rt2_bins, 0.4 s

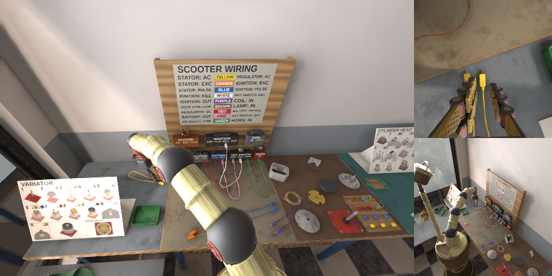R 693 297 66, -12 -18 -98, -87 50 1, 23. Base. Camera 62 173 863, 73 -21 -65, -27 -96 1

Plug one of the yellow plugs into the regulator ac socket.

0 128 127 99 129 127 126 210 128 128 128
